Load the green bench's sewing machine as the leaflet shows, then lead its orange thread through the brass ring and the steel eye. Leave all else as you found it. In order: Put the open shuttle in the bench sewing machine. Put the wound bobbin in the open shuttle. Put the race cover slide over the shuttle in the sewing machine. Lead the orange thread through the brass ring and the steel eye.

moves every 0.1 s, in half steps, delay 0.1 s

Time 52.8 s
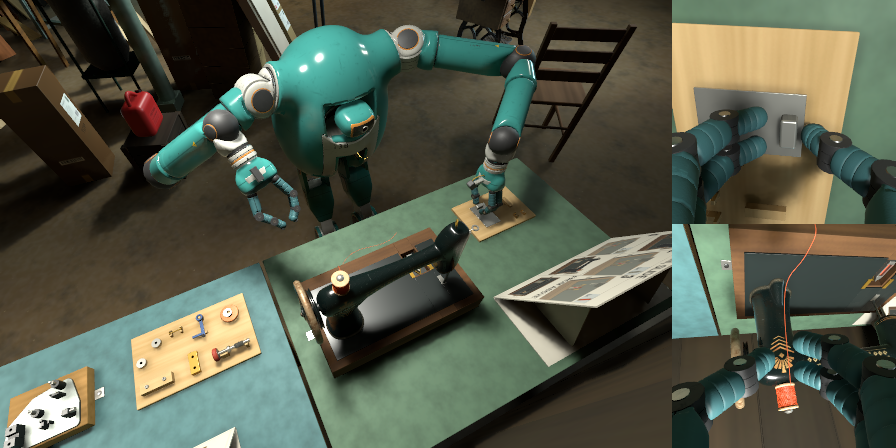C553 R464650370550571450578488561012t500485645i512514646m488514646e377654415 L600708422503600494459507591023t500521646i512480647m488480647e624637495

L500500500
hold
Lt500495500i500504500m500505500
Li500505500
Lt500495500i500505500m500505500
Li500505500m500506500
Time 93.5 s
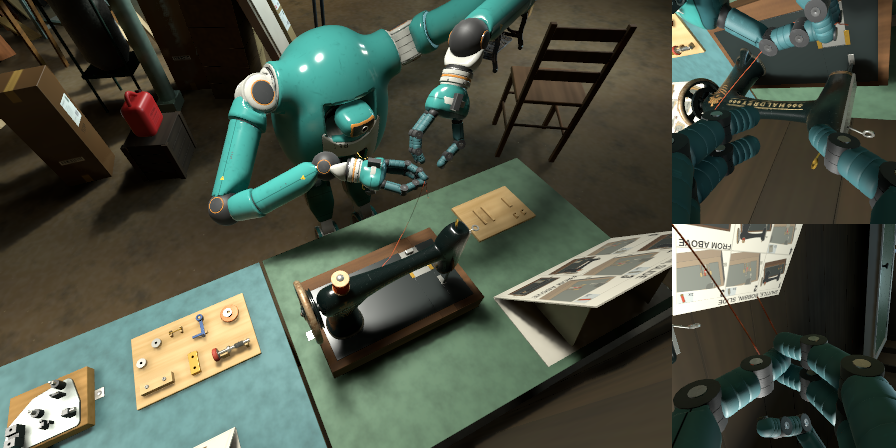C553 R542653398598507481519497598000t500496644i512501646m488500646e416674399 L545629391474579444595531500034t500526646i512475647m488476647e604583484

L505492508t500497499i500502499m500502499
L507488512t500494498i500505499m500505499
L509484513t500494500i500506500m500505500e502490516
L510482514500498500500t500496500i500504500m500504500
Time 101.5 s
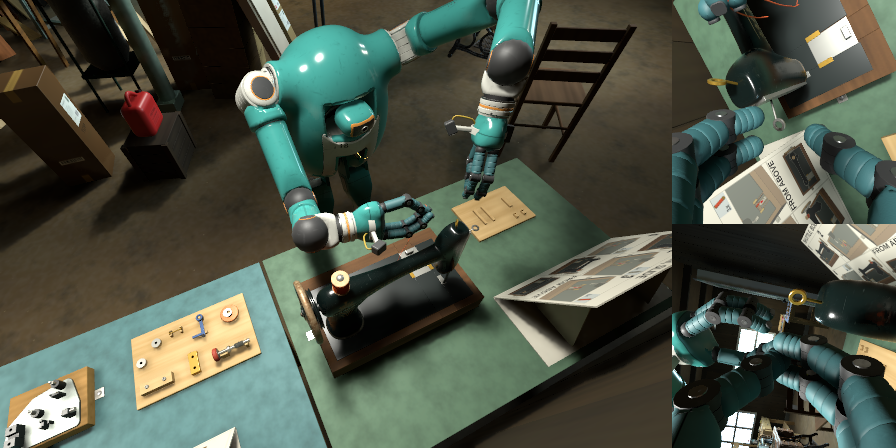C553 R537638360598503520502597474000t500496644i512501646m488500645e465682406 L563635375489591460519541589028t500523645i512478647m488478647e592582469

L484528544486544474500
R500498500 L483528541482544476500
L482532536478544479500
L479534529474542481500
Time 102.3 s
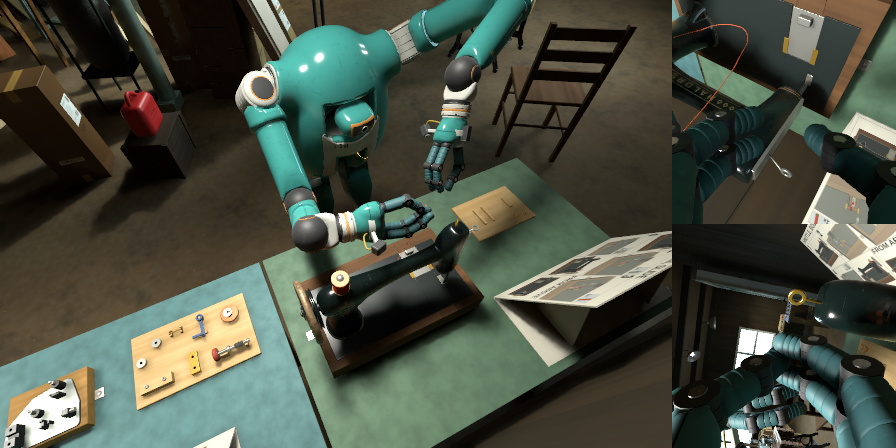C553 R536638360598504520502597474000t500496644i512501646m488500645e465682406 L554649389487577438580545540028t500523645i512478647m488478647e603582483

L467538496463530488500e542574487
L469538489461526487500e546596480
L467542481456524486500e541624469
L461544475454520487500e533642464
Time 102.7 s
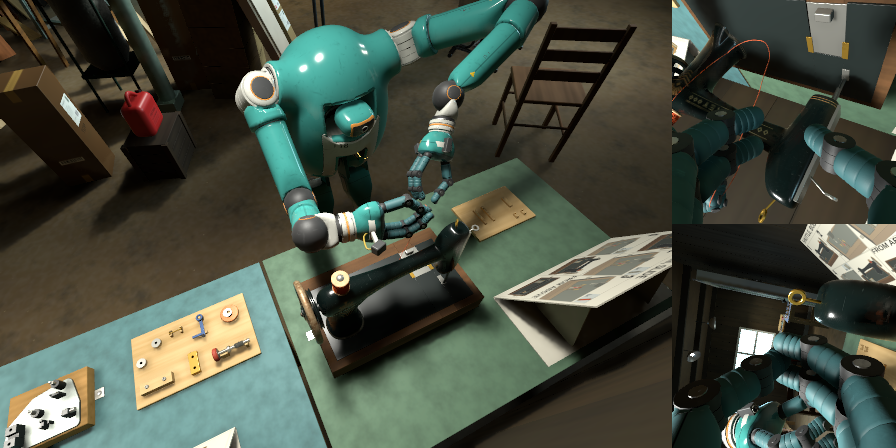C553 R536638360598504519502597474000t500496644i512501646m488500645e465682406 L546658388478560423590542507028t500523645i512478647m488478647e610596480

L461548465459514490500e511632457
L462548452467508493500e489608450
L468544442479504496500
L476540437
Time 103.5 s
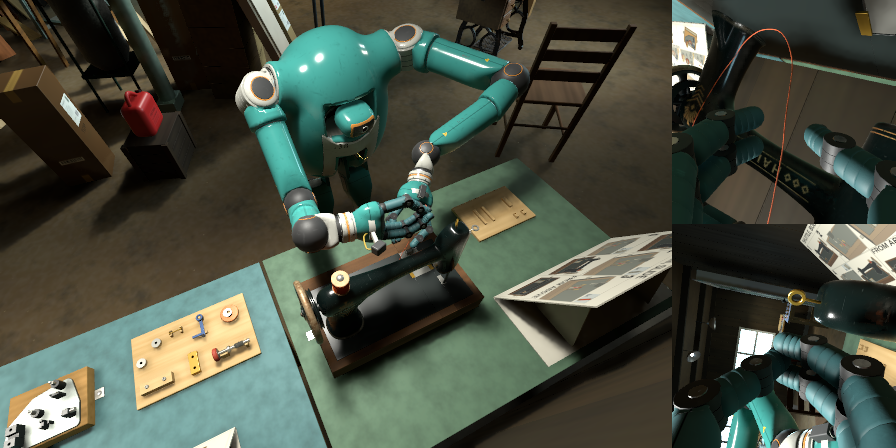C553 R536638360598504519502597474000t500496644i512501646m488500645e465682406 L533675367472534410593533483028t500523645i512478647m488478647e606632462

L489512465
L493510474
L495506485
hold
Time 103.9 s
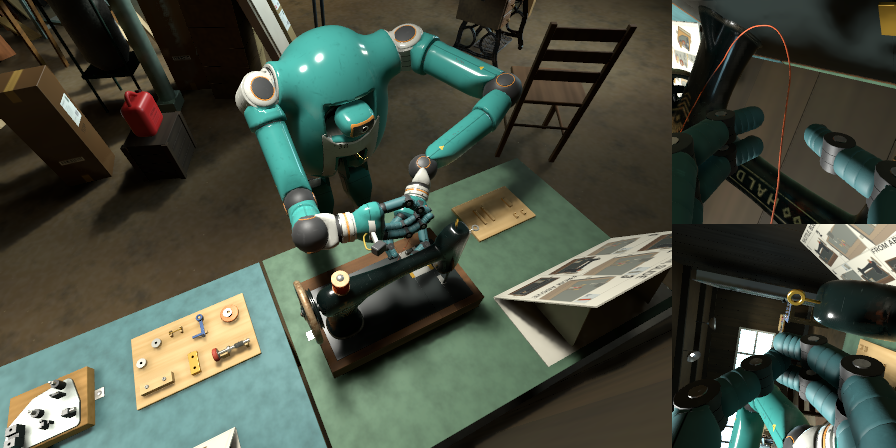C553 R536638360598504519502597474000t500496644i512501646m488500645e465682406 L530678359472534410593532483028t500523645i512478647m488478647e602635457

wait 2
Lt500498500i500502500m500502500
Lt500495500i500505500m500505500
Li500505500
Lt500495500i500505500m500505500
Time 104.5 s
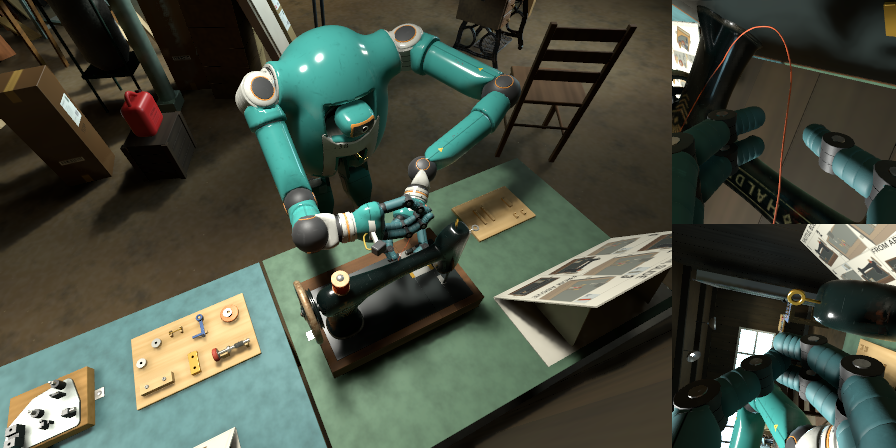C553 R536638360598504519502597474000t500496644i512501646m488500645e465682406 L530678359472534410593532483024t500521645i512480647m488480647e601635456

Lt500495500i500506500m500505500
Lt500495500i500505500m500505500
Lt500495500i500506500m500505500
Lt500495500i500506500m500505500
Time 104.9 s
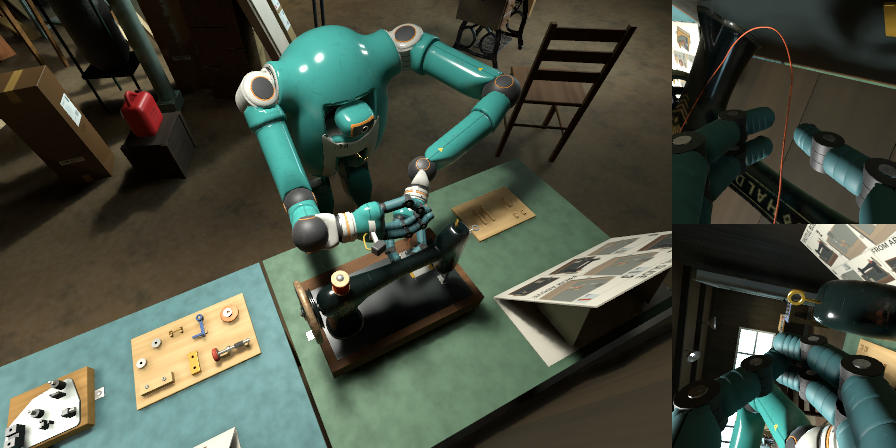C553 R536638360598504519502597474000t500496644i512501646m488500645e465682406 L530678359472534410593532483012t500515645i512486647m488485647e601635457

Lt500495500i500506500m500505500
Lt500495500i500506500m500505500
Lt500495500i500505500m500505500
Lt500499499i500502499m500502499
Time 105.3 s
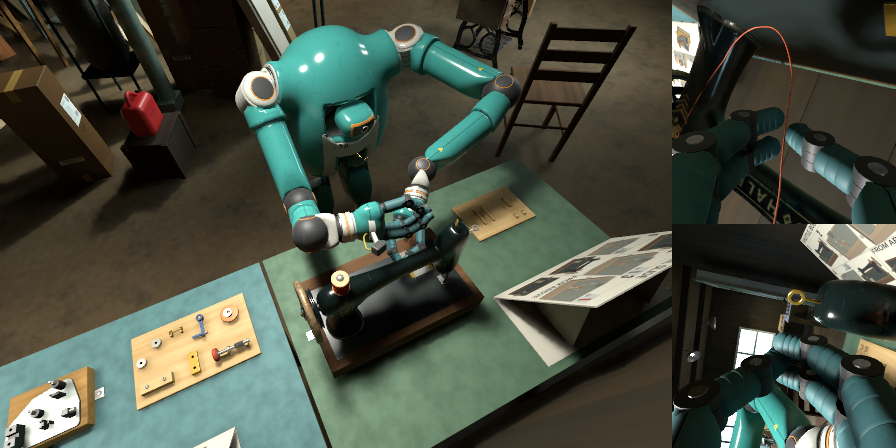C553 R536638360598504519502597474000t500496644i512501646m488500645e465682406 L530678359472534410593532483000t500509645i512493647m488491647e601635457

Lt500495498i500504498m500504498
Lt500492497i500507497m500506498
Lt500492497i500507497m500506498
Lt500497499i500503499m500502500
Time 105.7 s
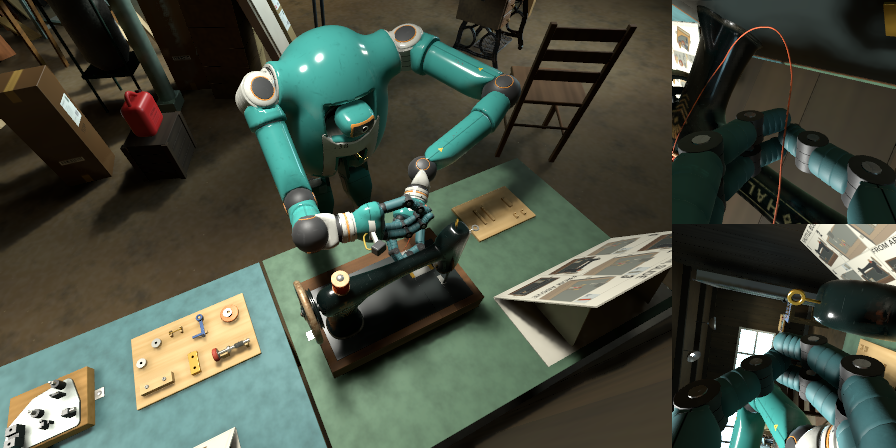C553 R536638360598504519502597474000t500496644i512501646m488500645e465682406 L530678359472534410593532483000t500504644i512497646m488495646e601635457

L502496508t500499500i500502500m500501500
L504492519
L510488533501498503500
L515484547505496508500i500502499e527482529
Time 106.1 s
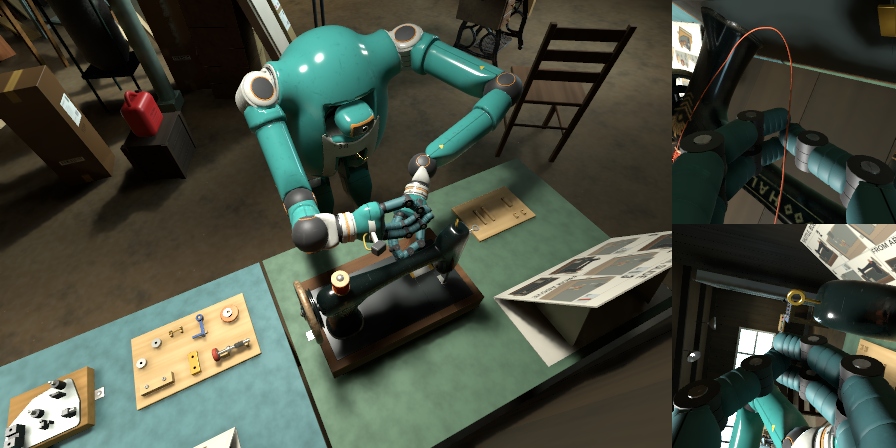C553 R536638360598504520502597474000t500496644i512501646m488500645e465682406 L531677362472534410593533483000t500505645i512496647m488495646e602635458

L516482553514490526500e532482535
L517478551523484546500t500497499i500503499
L517484547530478557500t500494497i500506497m500504498
L519482541530476560500t500492496i500507497m500506497
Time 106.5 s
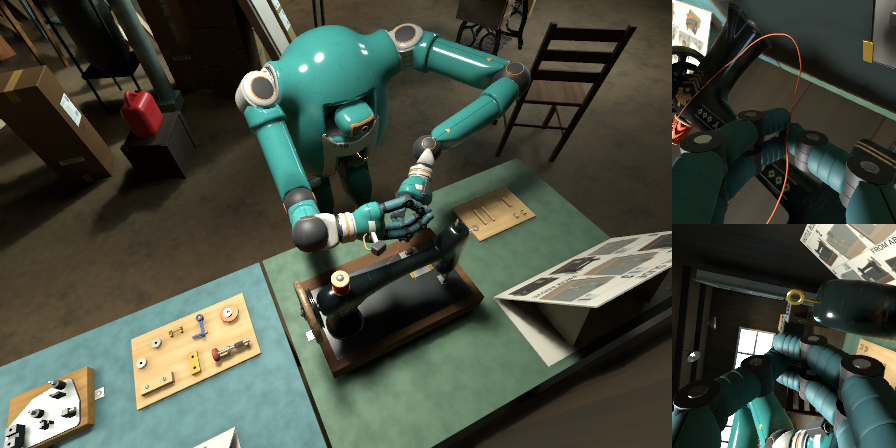C553 R536638360598504520502597474000t500496644i512501646m488500645e465682406 L534673373471539412583556498000t500505645i512496647m488495646e609632465

L517484537529478559500
L516486534529478559500
L514486533530478560500m500505498e522502536
L516486531530478560500e521500537
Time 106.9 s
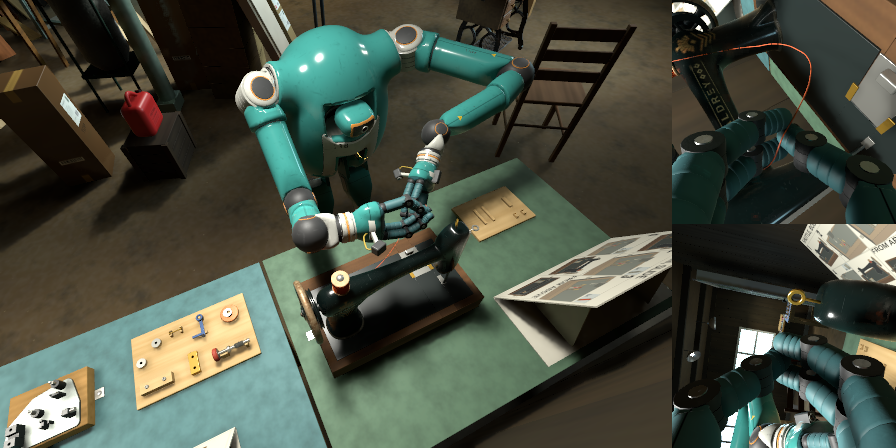C553 R536638360598504520502597474000t500496644i512501646m488500645e465682406 L538670381468544416547584526000t500504644i512497646m488496646e615634474

L517484530529476559500e520504539
L517482530529476559500
L517482530529478559500
L518480531530478560500
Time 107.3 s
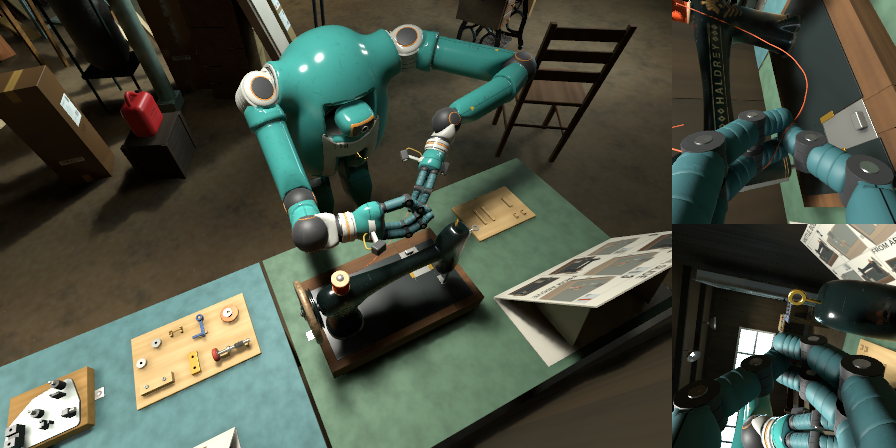C553 R536638360598504520502597474000t500496644i512501646m488500645e465682406 L541666388462547420500586550000t500504645i512497646m488497646e619635482

L521476530530478560500
L522472528531478558500
L525468528531478558500
L527464529531478558500e513474551
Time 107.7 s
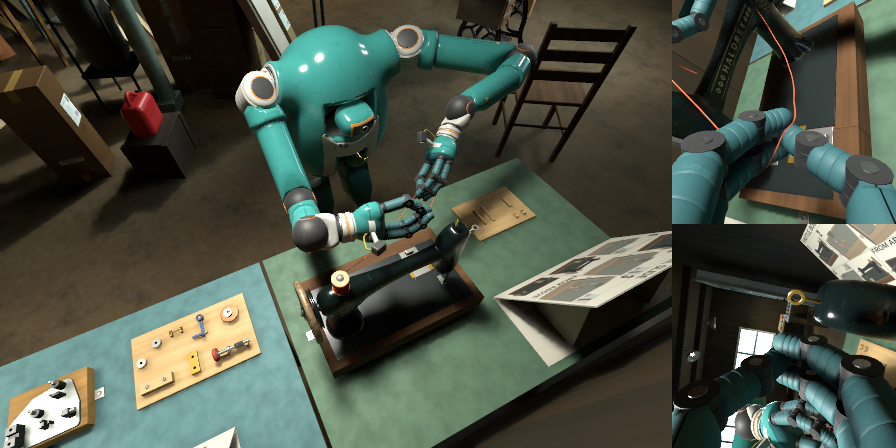C553 R536638360598504520502597474000t500496644i512501646m488500646e465682406 L545661395455546424455562564000t500504645i512497646m488497646e623634492

Rm500496498 L526466526526482548500e510470547
L520470520519488534500
L511482512511492519500
Rt500502499i500499499m500500499 L505492503
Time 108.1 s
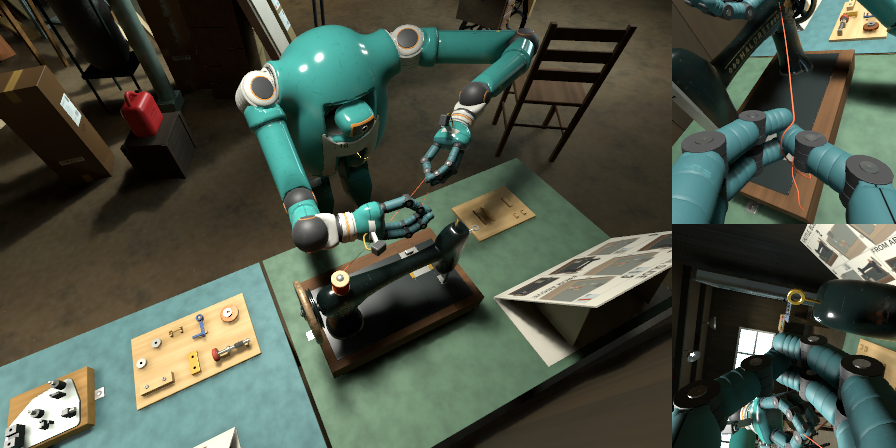C553 R536638360598504520502597474000t500496644i512501646m488500646e465682406 L550654400450544425431531565000t500504644i512498646m488497646e626629502

hold
hold
Rt500499500i500500499m500501500 L500500500
hold
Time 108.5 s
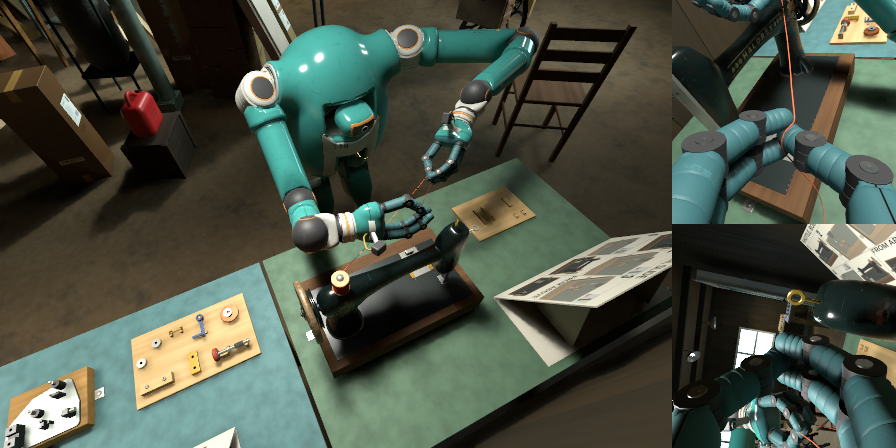C553 R536638360598504520502597474000t500496644i512503646m488501645e465682406 L551653401450544425430530565000t500504644i512498646m488497646e626628503

Ri500499500
Ri500499500m500501500
hold
hold
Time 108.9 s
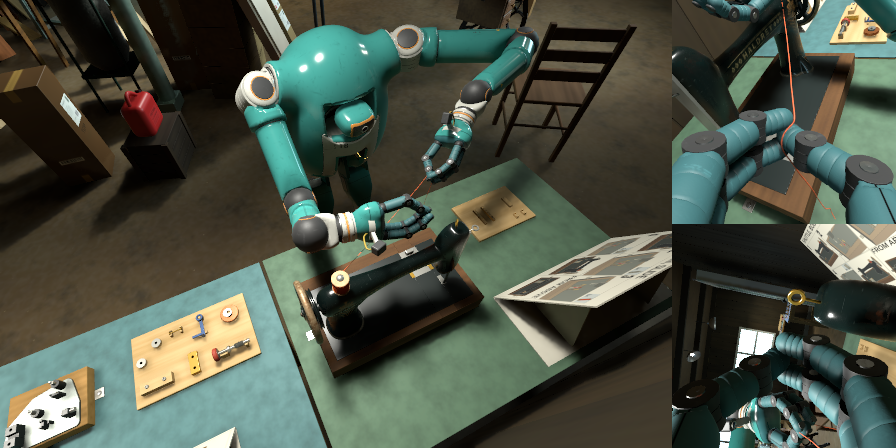C553 R536638360598504519502597474000t500495644i512503646m488502645e465682406 L551653401450544425430530565000t500504644i512498646m488497646e626628503

hold
Rm500502501
hold
Rt500499500
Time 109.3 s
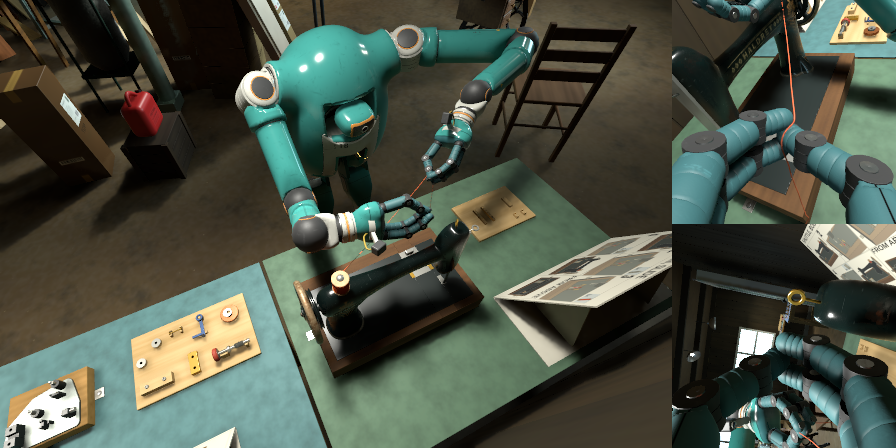C553 R536638360598504519502597474000t500495644i512503646m488502645e465682406 L551653401450544425430530565000t500504644i512498646m488497646e626628503

hold
hold
hold
hold
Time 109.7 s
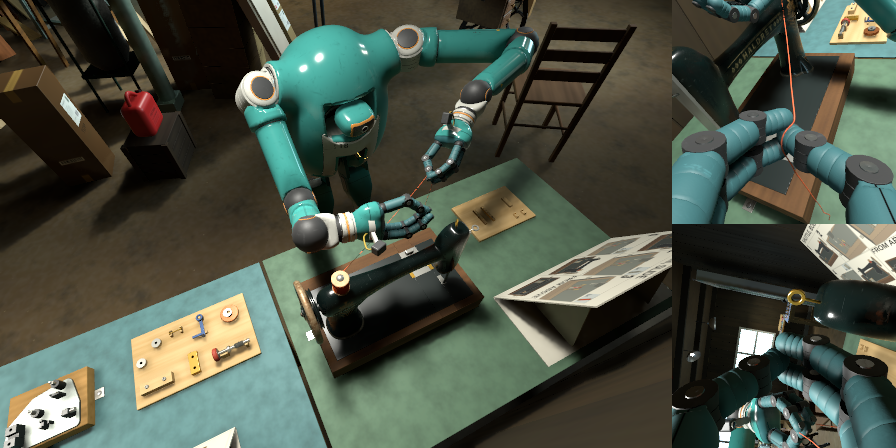C553 R536638360598504519502597474000t500495644i512503646m488502646e465682406 L551653401450544425430530565000t500504644i512498646m488497646e626628503

Rt500499500
hold
hold
hold
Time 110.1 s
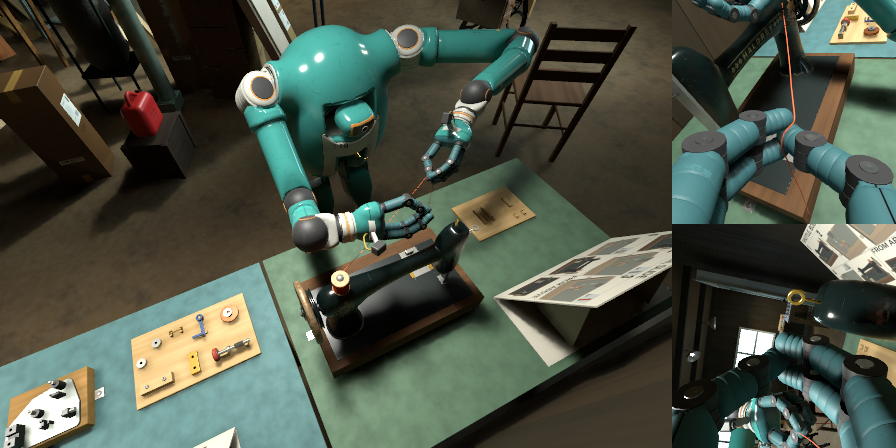C553 R536638360598504519502597474000t500494644i512502646m488502646e465682406 L551653401450544425430530565000t500504644i512498646m488497646e626628503

hold
Rm500502500
hold
hold
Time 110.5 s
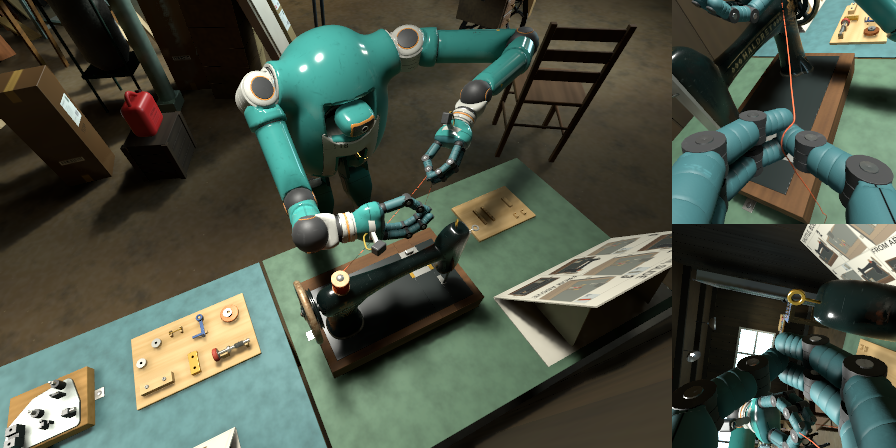C553 R536638360598504519502597474000t500494644i512502646m488503646e465682406 L551653401450544425430530565000t500504644i512498646m488497646e626628503

hold
hold
hold
Rm500499500
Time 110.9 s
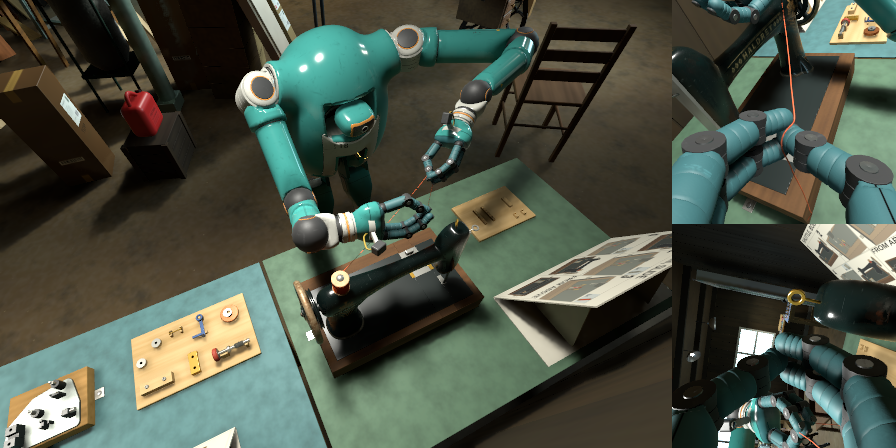C553 R536638360598504519502597474000t500494644i512502646m488504646e465682406 L551653401450544425430530565000t500504644i512498646m488497646e626628503

hold
hold
hold
Rm500499500
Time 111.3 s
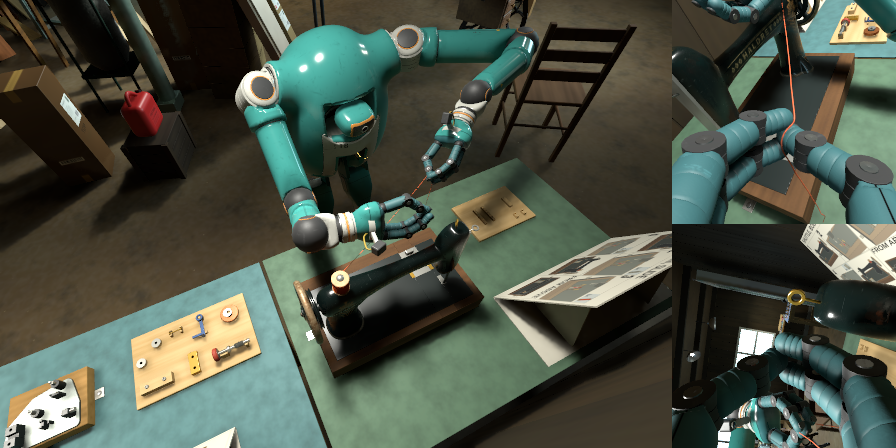C553 R536638360598504519502597474000t500494644i512502646m488504646e465682406 L551653401450544425430530565000t500504644i512498646m488497646e626628503

hold
hold
hold
Rm500499500
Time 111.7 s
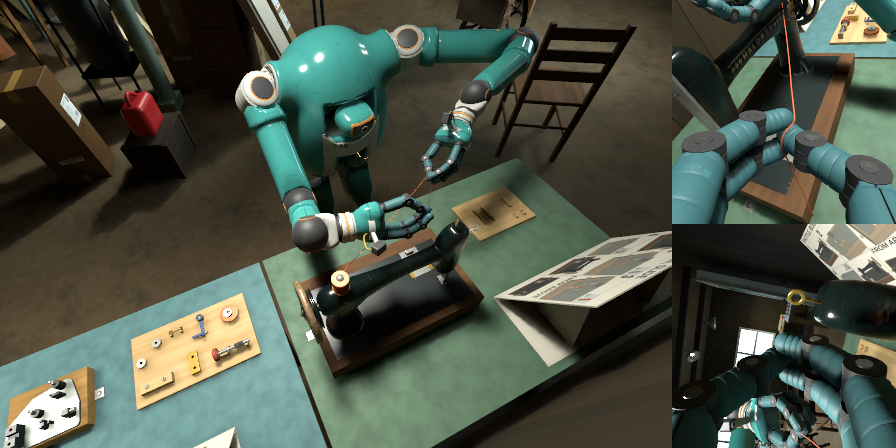C553 R536638360598504519502597474000t500494644i512502646m488503646e465682406 L551653401450544425430530565000t500504644i512498646m488497646e626628503

hold
hold
hold
Rm500498499
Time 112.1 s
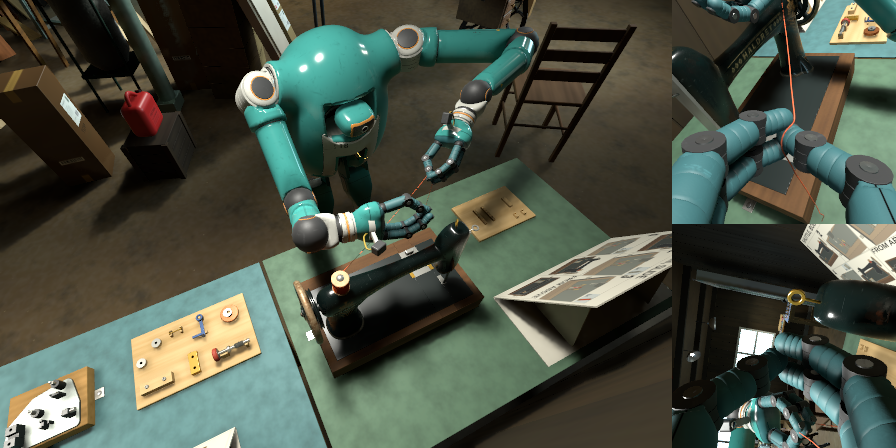C553 R536638360598504519502597474000t500494644i512502646m488503646e465682406 L551653401450544425430530565000t500504644i512498646m488497646e626628503

hold
Rt500501500
hold
hold
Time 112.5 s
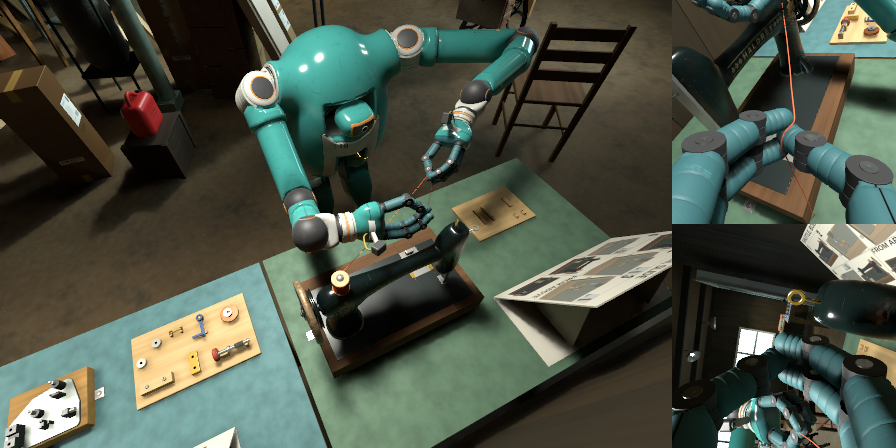C553 R536638360598504519502597474000t500494644i512502646m488503646e465682406 L551653401450544425430530565000t500504644i512498646m488497646e626628503

hold
hold
hold
hold
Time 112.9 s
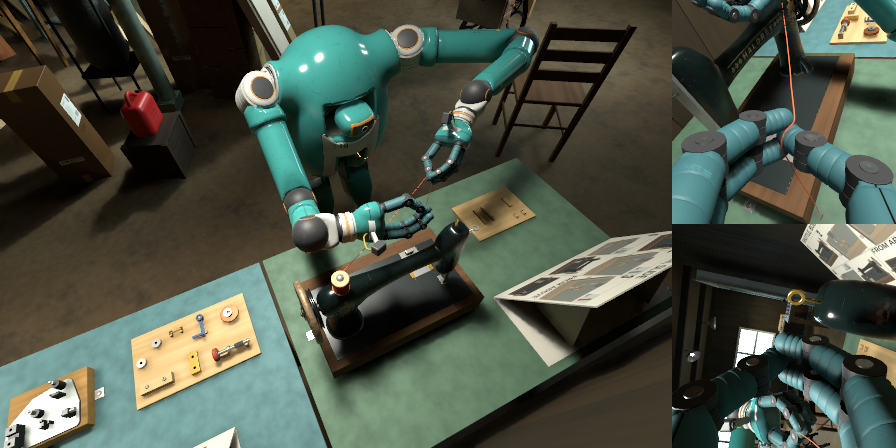C553 R536638360598504519502597474000t500494644i512502646m488503646e465682406 L551653401450544425430530565000t500504644i512498646m488497646e626628503

hold
Ri500499500
hold
hold
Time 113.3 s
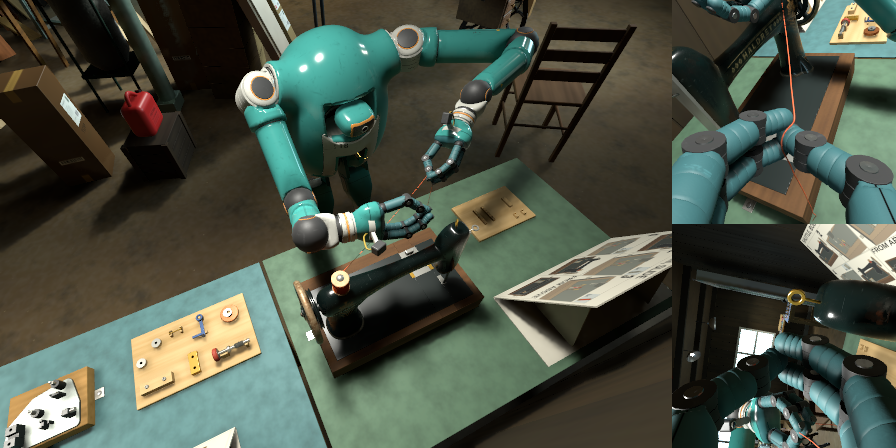C553 R536638360598504519502597474000t500494644i512502646m488503646e465682406 L551653401450544425430530565000t500504644i512498646m488497646e626628503

hold
hold
hold
hold
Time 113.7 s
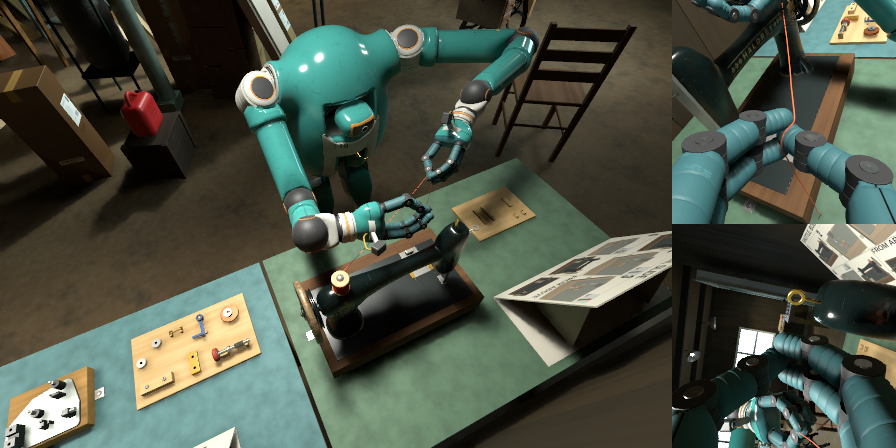C553 R536638360598504519502597474000t500494644i512502646m488503646e465682406 L551653401450544425430530565000t500504644i512498646m488497646e626628503

hold
hold
hold
hold
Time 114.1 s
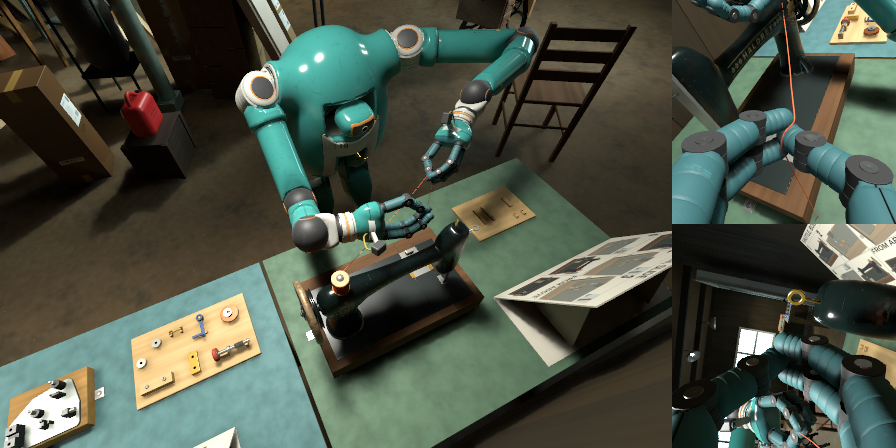C553 R536638360598504519502597474000t500494644i512502646m488503646e465682406 L551653401450544425430530565000t500504644i512498646m488497646e626628503

hold
hold
hold
hold
